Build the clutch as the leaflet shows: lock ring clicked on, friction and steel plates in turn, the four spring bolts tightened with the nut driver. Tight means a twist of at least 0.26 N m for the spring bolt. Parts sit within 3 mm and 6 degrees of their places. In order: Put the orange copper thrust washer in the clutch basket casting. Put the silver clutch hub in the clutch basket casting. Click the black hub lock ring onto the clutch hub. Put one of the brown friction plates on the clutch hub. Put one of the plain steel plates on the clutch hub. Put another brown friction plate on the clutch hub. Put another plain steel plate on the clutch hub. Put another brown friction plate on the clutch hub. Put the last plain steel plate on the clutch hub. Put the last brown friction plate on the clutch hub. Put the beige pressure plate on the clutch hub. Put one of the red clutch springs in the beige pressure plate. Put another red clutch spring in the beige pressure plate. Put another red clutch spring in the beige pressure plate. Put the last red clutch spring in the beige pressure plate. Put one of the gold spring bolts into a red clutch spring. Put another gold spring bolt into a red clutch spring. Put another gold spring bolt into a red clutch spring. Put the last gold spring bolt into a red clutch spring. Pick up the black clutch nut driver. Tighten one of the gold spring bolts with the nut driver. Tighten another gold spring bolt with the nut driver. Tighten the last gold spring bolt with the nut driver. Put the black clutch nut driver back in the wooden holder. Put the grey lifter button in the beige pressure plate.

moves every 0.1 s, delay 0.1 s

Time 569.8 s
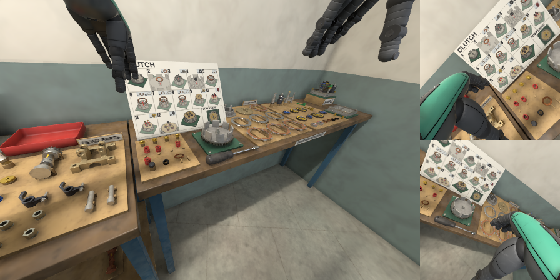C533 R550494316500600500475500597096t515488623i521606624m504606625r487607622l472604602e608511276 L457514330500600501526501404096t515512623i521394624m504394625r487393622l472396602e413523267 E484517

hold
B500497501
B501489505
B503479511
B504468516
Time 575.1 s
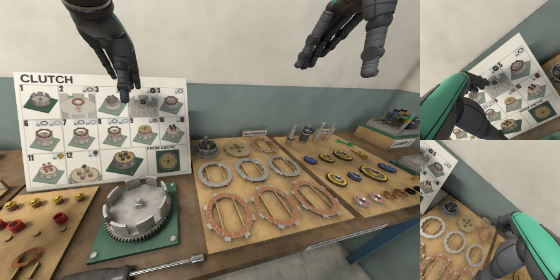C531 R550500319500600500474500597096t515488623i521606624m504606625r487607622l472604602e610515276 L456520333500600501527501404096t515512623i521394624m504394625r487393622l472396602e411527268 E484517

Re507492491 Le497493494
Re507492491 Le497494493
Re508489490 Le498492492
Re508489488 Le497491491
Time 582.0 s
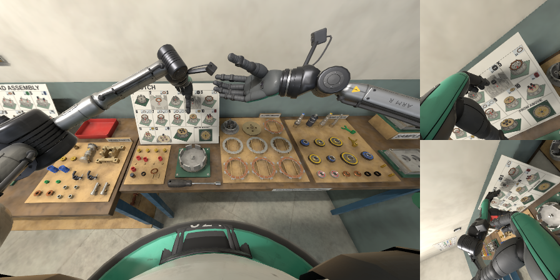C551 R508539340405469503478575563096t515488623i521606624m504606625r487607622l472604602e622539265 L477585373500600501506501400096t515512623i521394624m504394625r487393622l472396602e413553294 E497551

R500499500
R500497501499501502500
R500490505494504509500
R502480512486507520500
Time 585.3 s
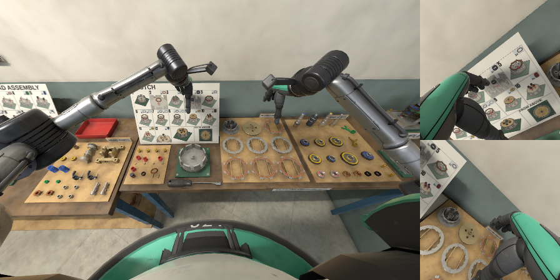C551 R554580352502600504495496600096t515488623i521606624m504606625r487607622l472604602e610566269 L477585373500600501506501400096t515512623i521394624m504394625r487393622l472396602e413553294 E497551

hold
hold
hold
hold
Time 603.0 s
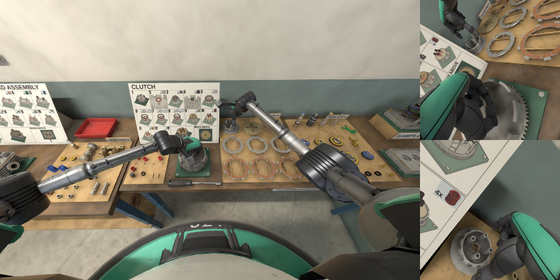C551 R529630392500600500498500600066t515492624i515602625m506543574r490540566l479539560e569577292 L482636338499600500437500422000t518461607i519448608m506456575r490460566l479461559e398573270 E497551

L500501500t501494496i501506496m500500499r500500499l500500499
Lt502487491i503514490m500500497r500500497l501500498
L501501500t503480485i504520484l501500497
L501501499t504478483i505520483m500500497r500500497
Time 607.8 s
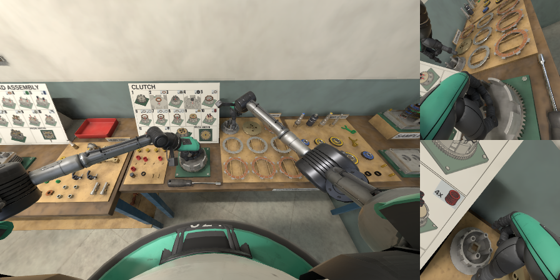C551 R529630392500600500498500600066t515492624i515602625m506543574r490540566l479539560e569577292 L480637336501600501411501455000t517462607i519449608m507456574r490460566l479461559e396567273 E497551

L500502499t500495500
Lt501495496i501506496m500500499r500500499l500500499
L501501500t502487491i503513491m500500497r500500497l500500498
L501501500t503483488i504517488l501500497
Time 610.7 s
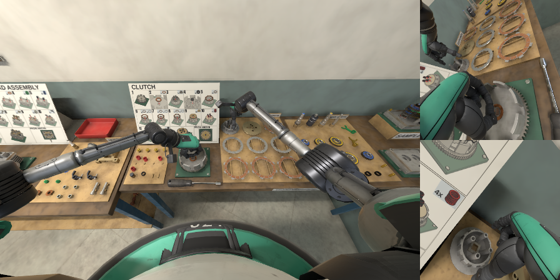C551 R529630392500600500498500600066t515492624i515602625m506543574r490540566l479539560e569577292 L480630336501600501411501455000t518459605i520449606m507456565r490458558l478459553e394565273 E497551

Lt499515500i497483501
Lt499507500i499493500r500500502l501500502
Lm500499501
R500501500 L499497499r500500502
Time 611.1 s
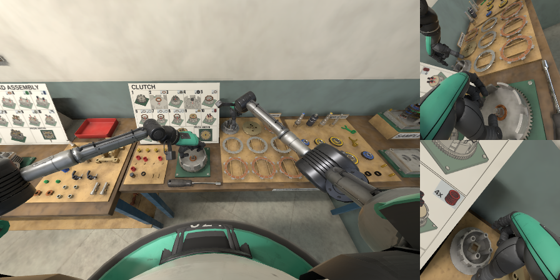C551 R529630392500600500498500600066t515492624i515602625m506543574r490540566l479539560e569577292 L480629337501600501411501455022t516479606i516426607m506457574r490459562l478460556e394565273 E497551

R497510503500501500500 L494485498t500501500r500500502l500500502
R495519506 L486473496
R496525505 L470479492
R499524502t500503500i500498500 L455493488r500501501l501500501e473481474
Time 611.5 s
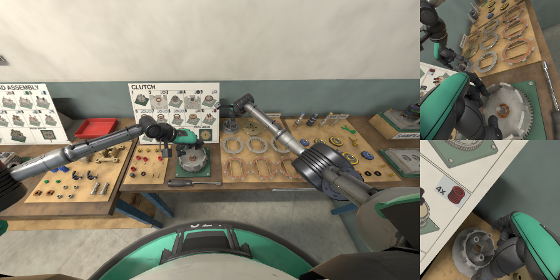C551 R528635393500600499499501600066t515492624i515602625m506543574r490540566l479539560e566577293 L477623336501600502411501455024t516481606i516426607m506456575r490459565l478460558e391562272 E497551

R500515500t500505500i500496500 L449504485499499500500e473481469
Rt500505500i500496500 L449508485499496500500
R500501499t500505500i500495500 L451512485499493500500
Rt500505500i500495500 L451516486500491501500
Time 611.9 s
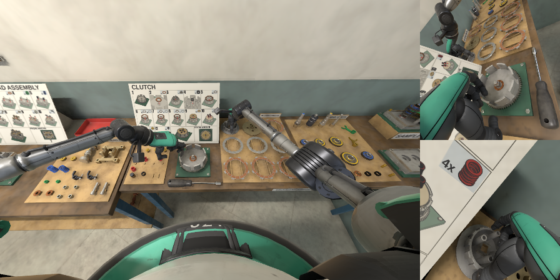C551 R528641394500600499499501600058t515497624i515597625m506543574r490540566l479539560e563577294 L455623330501600501413501452024t516481606i516426607m506456575r490460566l479460559e379553256 E497551

Rt500505500i500495500 L451518486500491501500
Rt500504499i500495498 L452519486499490500500
Rt500504498i500499500 L452519486499490500500
Rt500518501i501483501m500500498r500500498l500500498 L455518487499491501500
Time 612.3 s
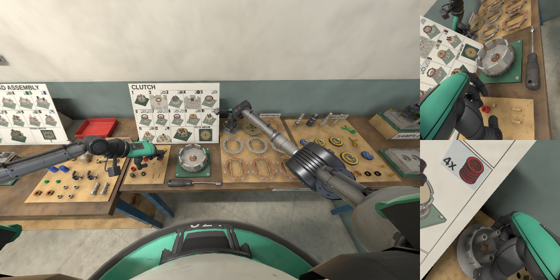C551 R528642394500600500499500600052t515501624i515592624m506543574r490540566l479539560e563577293 L434631324500600501420501440024t516481606i516426607m506456575r490460566l479460559e373547244 E497551

Rt501535498i502466498m500500497r500500497 L471511492500494501500
Rt503547493i504452491l500500497
Rt503546491m500500497r500500497 L499500500
Rt503548489i504453488m500500497r500500497l501501497
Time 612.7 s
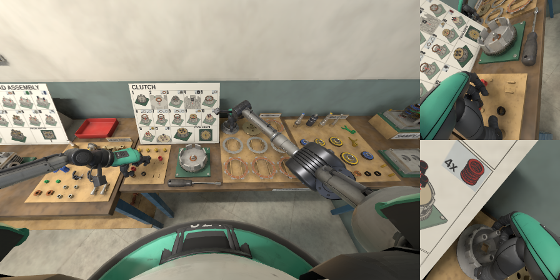C551 R528641394500600499499501600047t515504625i515589626m506544572r490540564l479539558e563577294 L424635321500600501425500434025t516481606i516426607m506456575r490460566l479460559e373544241 E497551

Rm500500497
Rm500500497r500500497l501501498 Lt501502504i499497506
Rt503547489i505453489m500500497l500500498 Lt502509513i498487515
Rm500500497r500501497l500500498 Lt501520517i498476516
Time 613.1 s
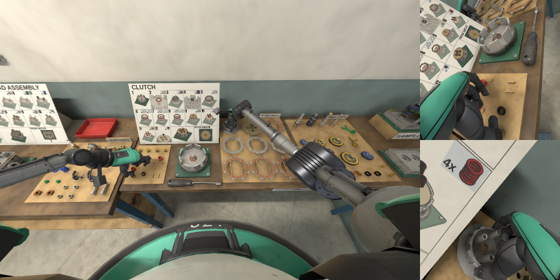C551 R528641394500600499499501600047t515505625i514589625m506544569r490540561l479540555e563577294 L424635321499600501425500434025t516481607i516425609m506456575r490460566l479460559e373544241 E497551

Lt498527512i500474509
Rm500500497r500501498l500501498 Lt500522505
Lt499513500
Lt499505499
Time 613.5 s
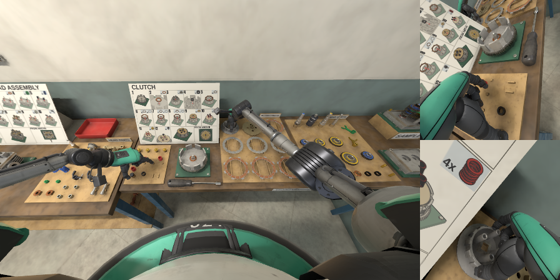C551 R528641394500600499499501600047t515506625i516590625m506544565r490541558l478541552e563577294 L424635321499600501425500434069t517509624i515395624m506456575r490460566l479460559e373544241 E497551

R500500500501500500500m500501498r500501499l500501499
hold
hold
Rt504546490r499501499
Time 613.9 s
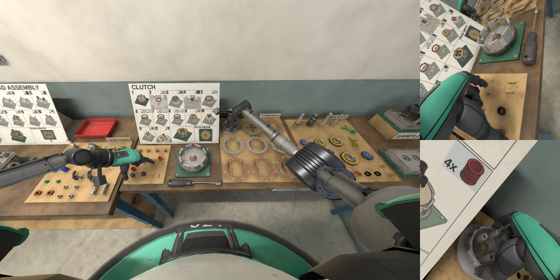C551 R527641394500600499499501600047t515506625i516590625m506545563r490542557l478542551e563577293 L424635321499600501425500434071t515512623i515395624m506456575r490460566l479460559e373544241 E497551

hold
R502490498 Lt500489502i500511502
R505472494 Lt500483502i500517502
R508461484 Lt500483501i500516501
R508463469e538506482 Lt500488500i500512500
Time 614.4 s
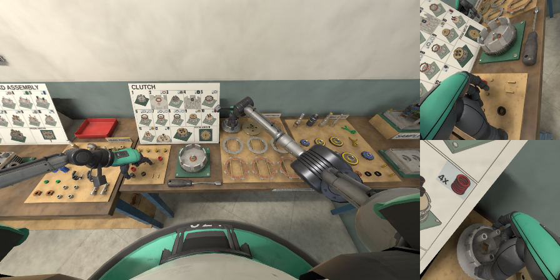C551 R530632391500600500499500600047t515506625i516590625m506545563r490542556l478542551e570579290 L424635321500600501425500434049t516497625i515410626m506456575r490460566l479460559e373544241 E497551

R506474456 Lt499489500i500511500
R503485448t505546489 Lt500487500i500512500
R499492446 Lt500487500i500512500
R496494446 Lt500490500i500512500
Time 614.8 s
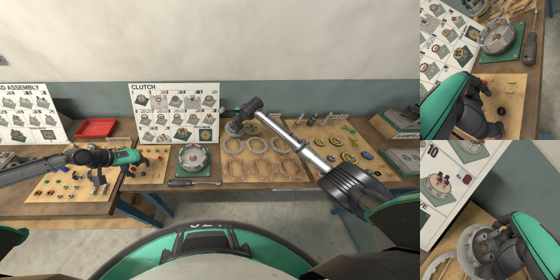C551 R531625374500600501499499600047t515506625i516590625m506545563r490542556l478542551e582582282 L424635321500600501425500434031t515485625i515422625m506456575r490460566l479460559e372544241 E497551

R488495448 Lt500492500i500505500
R477496453 Lt500498500i500505500
R465497461 Lt500497500
R455498471e480510503 Lt500497499i500506499m500500499
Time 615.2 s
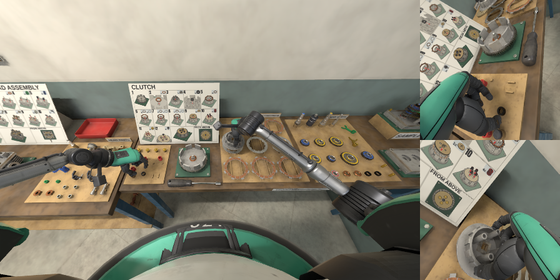C551 R523623351500600501499499600047t516506625i516591625m506545563r490542556l478542551e588587271 L424635321499600501425500434018t515477625i515431626m506456574r490460566l479460559e372544241 E497551

R449500478 Lt501488497i502513497m500500497r500500498l500500498
R448500482 Lt500499500i499500500m501500500r500500501l500501500
R448500482499499500500 Li499496501m500500501r500500501
R448499482
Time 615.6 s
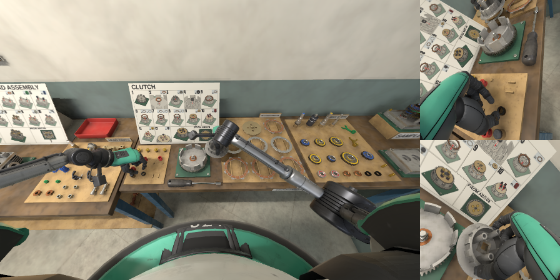C551 R504623344500600500499500600047t516506625i516591625m506545563r490542556l478542551e578590273 L424635321499600501425500434009t516471623i516437625m507457573r490460565l479461559e373544241 E497551

R448500484 Ll500500501
R448503487e460502508
R459503491
R480500496
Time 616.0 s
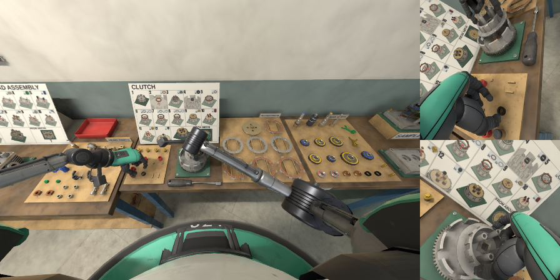C551 R481624337500600499498501600047t516506625i516591625m506545563r490542556l478542551e558593277 L424635321499600501425500434015t515475624i515432626m506456574r490460566l478461560e373544241 E497551

hold
R502499500501499500500
hold
hold
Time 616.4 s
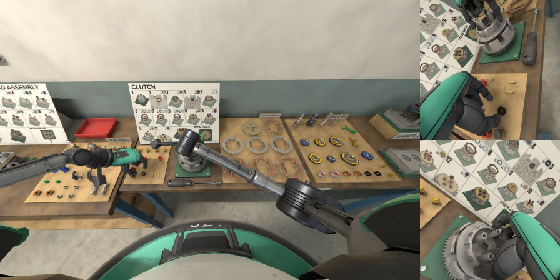C551 R479625337500600500498500600047t516506625i516591625m506545563r490542556l478542551e557593277 L424635321499600501425500434015t515475624i515432626m506456574r490460566l478461560e372544241 E497551

R500501501499501500500
R500503503
R500506502499501500500
R501508501
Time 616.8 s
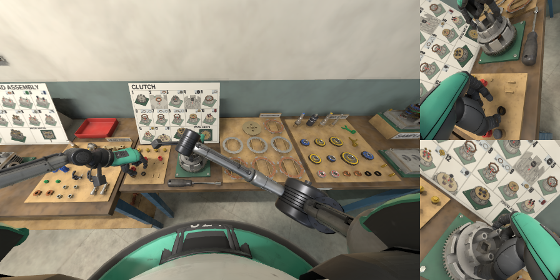C551 R480626337500600499499501600047t516506625i516591625m506545563r490542556l478542551e557593277 L424635321499600501425500434015t515475624i515432626m506456574r490460566l478461560e373544241 E497551

R501509500
R500508500
R500505499
hold
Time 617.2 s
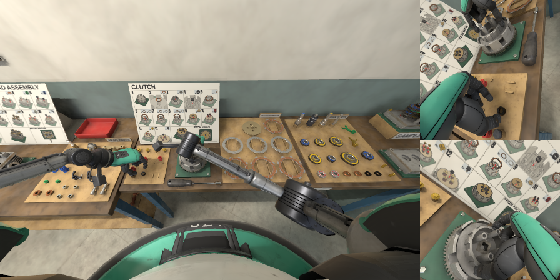C551 R480630338500600499499501600047t517506625i516591625m506545563r490542556l478542551e556593276 L424635321499600501425500434015t515475624i515432626m506456574r490460566l478461560e373544241 E497551

hold
R500499500
hold
R500500500
R499501500
R499503500
R500505500
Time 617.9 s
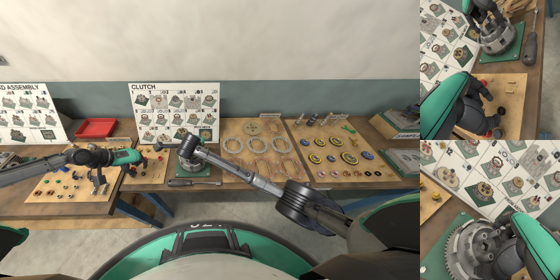C551 R479631338500600499499501600047t517506625i516591625m506545563r490542556l478542551e556593275 L424635321499600501425500434015t515475624i515432626m506456574r490460566l478461560e373544241 E497551

R500507500
R501508500
R500505500
hold
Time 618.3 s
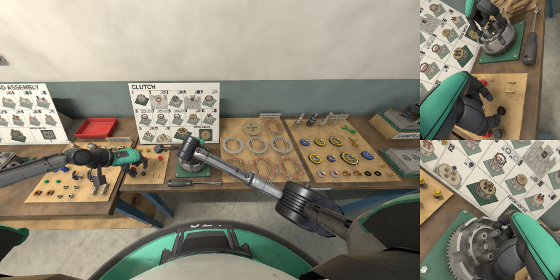C551 R479634338500600499499501600047t517506625i516591625m506545563r490542556l478542551e556594275 L424635321499600501425500434015t515475624i515432626m506456574r490460566l478461560e373544241 E497551

hold
Rt503535495i502463495
Rt501512500i500487500
Rt500499500i500501500
hold
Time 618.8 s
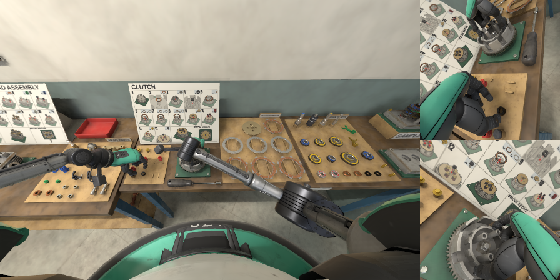C551 R479634338500600499499501600048t517505625i516591625m506545563r490542556l478542551e556594275 L424635321499600501425500434015t515475624i515432626m506456574r490460566l478461560e373544241 E497551

Rt500499500i501502500
Rt500499500i500502500
Rt500495500i500505500m500500502r500499501l500499501
Rt499494500i499505500m500500503r501497503l500500503
Rt498494500i499503500m500499509r500498506l500499504
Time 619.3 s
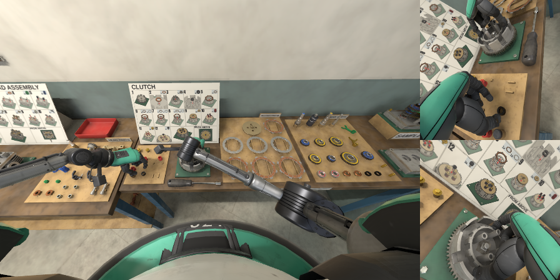C551 R479634338500600499499501600054t517502625i516595625m506545563r490542556l478542551e556594275 L424635321499600501425500434015t515475624i515432626m506456574r490460566l478461560e373544241 E497551

Rt499497500i499500500m500499507l501498506
R500497500t499499500m500499509r500500503
R500482500m500500504r500500502l500499502
R503466499r500500502l500500502
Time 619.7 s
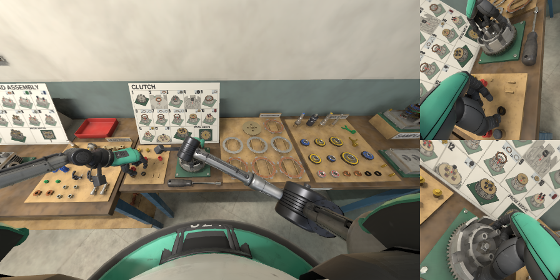C551 R479634338500600499499501600059t516497625i515598625m506544572r490540562l478540557e556594275 L424635321499600501425500434015t515475624i515432626m506456574r490460566l478461560e373544241 E497551

R513462495500499500500r500500502
R525469491500496500500r500500502e525497501
R538482486500494500500r500500502l501499501e541498494
R548494483500492500500
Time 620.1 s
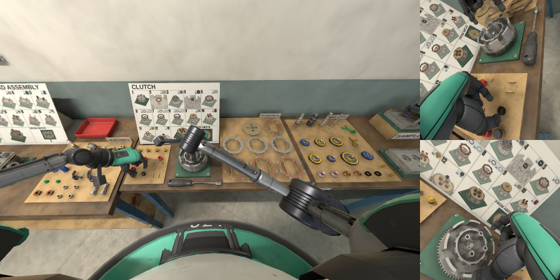C551 R485620336500600499497501600059t515496625i515598625m506544574r490540564l478540559e561593276 L424635321500600501425500434015t515475624i515432626m506456574r490460566l478461560e373544241 E497551

R552499482499492500500
R552500481499492500500
R552500482500492500500
R552500482500492500500
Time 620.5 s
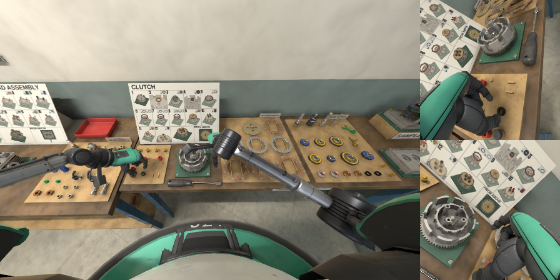C551 R508618328500600500484500599059t515496625i515598625m506544574r490540566l479539560e590589264 L424635321500600501425500434015t515475624i515432626m506456574r490460566l478461560e372544241 E497551

R552500482499492500500
R549499483499492500500e554458474
R530499489500495500500e534468485
R510500496e511487495
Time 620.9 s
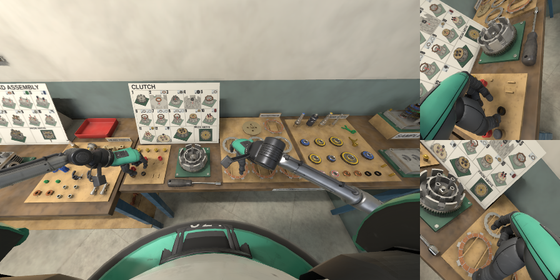C551 R527617321500600500474500597059t515496625i515597625m506544574r490540566l479539560e608577255 L424635321500600501425500434015t515475624i515432626m506456574r490460566l478461560e372544241 E497551

R500500500
hold
L499501500500499500500
L499504500501495498500
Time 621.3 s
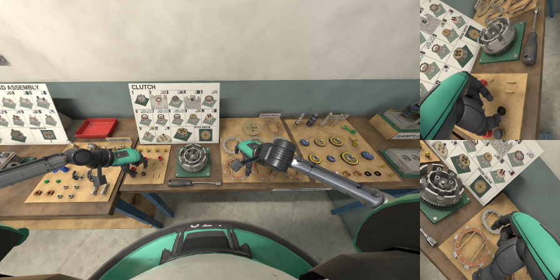C551 R530618320500600500472500596060t515496625i515597625m506544574r490540566l479539560e612574254 L424635321500600501425500434015t515475624i515432626m506456574r490460566l478461560e373544241 E497551

L498509501502492497500
L498517500502493498500
L499522500
L499516500
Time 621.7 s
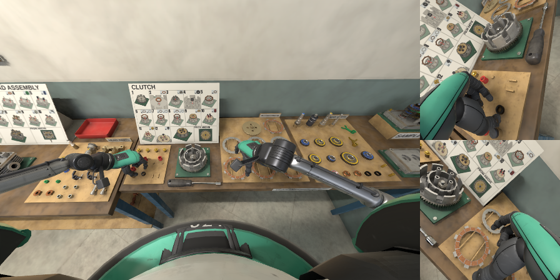C551 R530618320500600500472500596060t515496625i515597625m506544574r490540566l479539560e611574254 L423639321502600503430503428015t515475624i515432626m506456574r490460566l478461560e373546241 E497551

hold
L500500500
Lt500497500i500504500
Lt500494500i500506500
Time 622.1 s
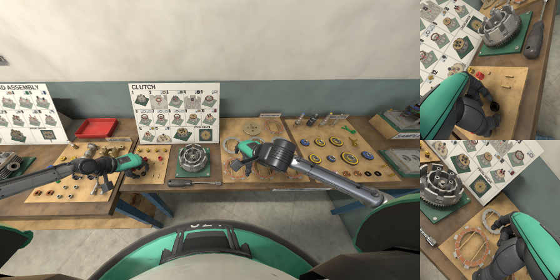C551 R530618320500600500472500596060t515496625i515597625m506544574r490540566l479539560e611574254 L423643321502600503431504428015t515475624i515432626m506456574r490460566l478461560e373548242 E497551

hold
Lt500495500i501506500
Lt500496500i501506500
Lt500498500i500502500
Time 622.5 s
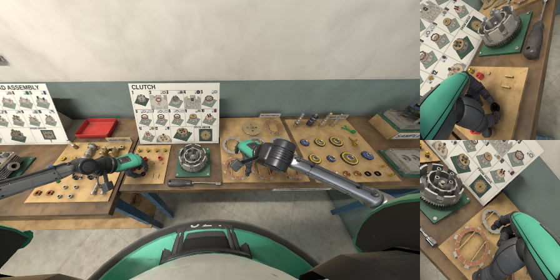C551 R530618320500600500472500596060t515496625i515597625m506544574r490540566l479539560e611574254 L423643321502600503431504428006t515469625i515438626m506456574r490460566l478461560e373548242 E497551

Lt500495498i500506498m500500499r500500499l501500499
Lt501489496i502512495m500500497r500500497l501500497
Lt502484495i503516494
Lt501486496i502513496m500500497r500500497
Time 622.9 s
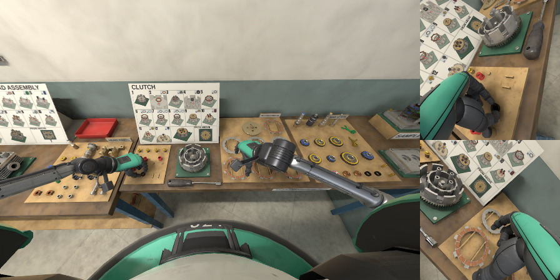C551 R530618320500600500472500596060t515496625i515597625m506544574r490540566l479539560e611574254 L423643321502600503431504428005t515468624i516440625m506456573r490460565l479461559e373548242 E497551

Lt500494498i500503499m500500497r500500497l501500497
Li500502499m500500497
Lt500497499i500503498m500500497r500500497l500499498
Li501504498m500500497l500499499
Lt501495499i501506498m500500497r500499498l500499499
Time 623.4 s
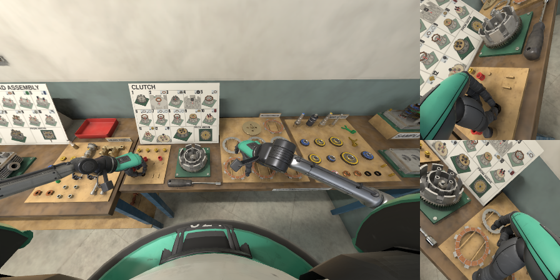C551 R530618320500600500472500596060t515496625i515597625m506544574r490540566l479539560e611574254 L423643321502600503431504428000t516462622i517446624m506456569r490460561l479461555e373548242 E497551

Lt501494498i501507498m500500497r500499498l500499498
L500498500t500493498i501508497r500499498
L500492500t501492497i502509496m500499498r500499498
L500481500
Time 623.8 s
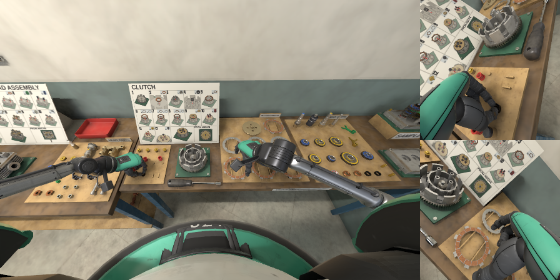C551 R530618320500600500472500596060t515496625i515597625m506544574r490540566l479539560e611574254 L423642321502600503431504428000t516462623i516446624m506456565r490459559l479460553e373547242 E497551

L500475500t501491497m500499498r500499498l500499499
L500482500
hold
hold
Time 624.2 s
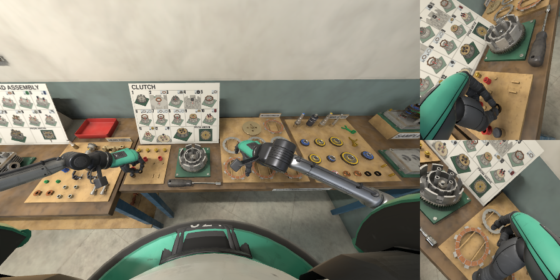C551 R530618320500600500472500596060t515496625i515597625m506544574r490540566l479539560e611574254 L423634321502600503431504428000t516463623i517446623m506455563r490458557l478459552e372543240 E497551

Lr499499499l500500499
L500500500
hold
L503488500
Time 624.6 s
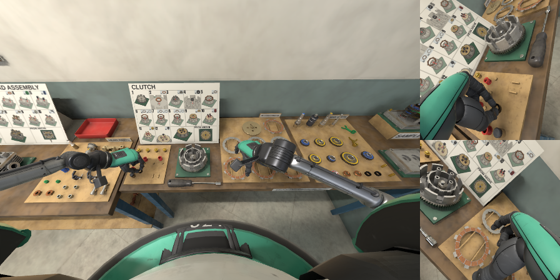C551 R530618320500600500472500596060t515496625i515597625m506544574r490540566l479539560e611574254 L423635321502600503431504428000t516463623i517446623m506455563r490457556l478458551e372543239 E497551

L507468502
L518462506
L534473510
L546487515
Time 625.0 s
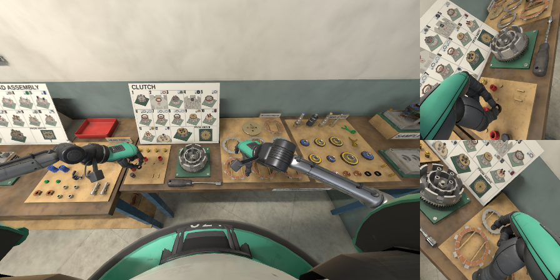C551 R530618320500600500472500596060t515496625i515597625m506544574r490540566l479539560e611574254 L428623323502600503431504428000t516463623i517446623m506455563r489457556l478458551e372541240 E497551

L550496517e510523531
L551499516
L551500516
L551500515
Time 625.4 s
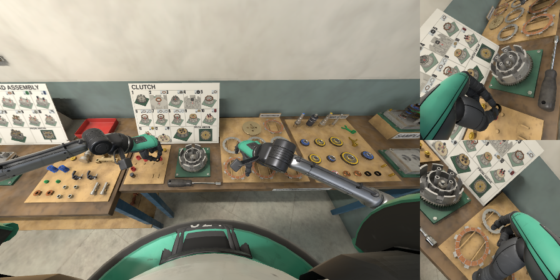C551 R530618320500600500472500596060t515496625i515597625m506544574r490540566l479539560e611574254 L447621329502600503431504428000t516463623i517446623m506455563r489457556l478458551e375549250 E497551

L551500515501501500500
L551501515
L551503514
L540502510
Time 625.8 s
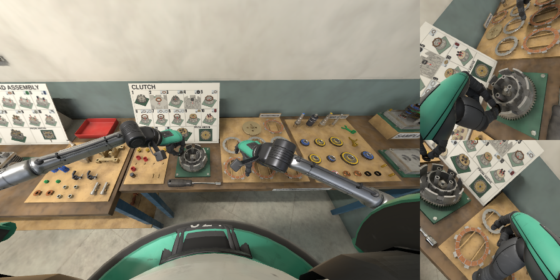C551 R530618320500600500472500596060t515496625i515597625m506544574r490540566l479539560e611574254 L469621336502600503430504428000t516463623i517446623m506455563r489457556l478458551e385561264 E497551

L519501504
hold
L499500499
hold
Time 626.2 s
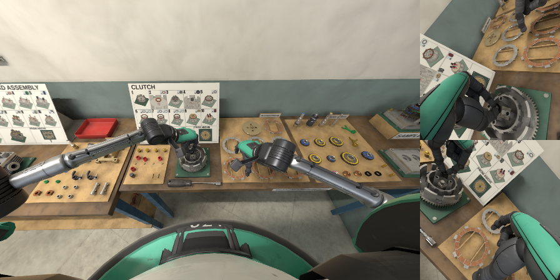C551 R530618320500600500472500596060t515496625i515597625m506544574r490540566l479539560e611574254 L479622338502600503430504428000t516463623i517446623m506455563r489457556l478458551e392565270 E497551

L500503501
L500509502
L500514502
L500515501
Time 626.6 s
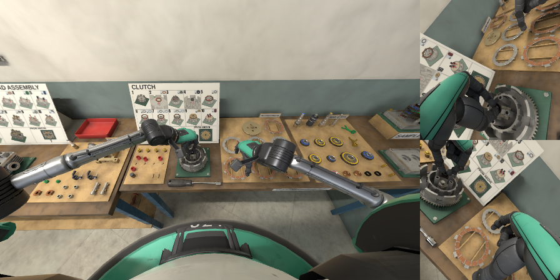C551 R530618320500600500472500596060t515496625i515597625m506544574r490540566l479539560e611574254 L479624339502600504430504428000t516463623i517446623m506455563r489457556l478458551e393566270 E497551

L500511500
L500505499
hold
hold
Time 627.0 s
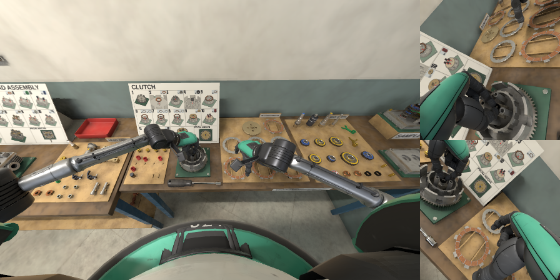C551 R530618320500600500472500596060t515496625i515597625m506544574r490540566l479539560e611574254 L479629339502600504430504428000t516463623i517446623m506455563r489457556l478458551e394568270 E497551

hold
L500500500
L500501501
L500502501
L500503500
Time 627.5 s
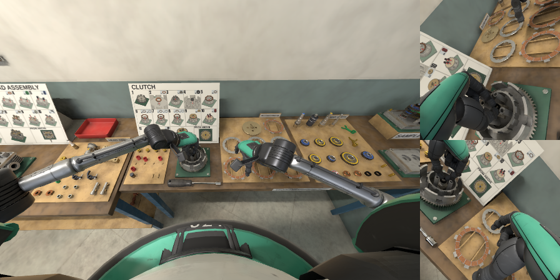C551 R530618320500600500472500596060t515496625i515597625m506544574r490540566l479539560e611574254 L479629339502600504430504428000t516463623i517446623m506455563r489457556l478458551e394568270 E497551

L500504499
L500504500
L500504500
L500504500
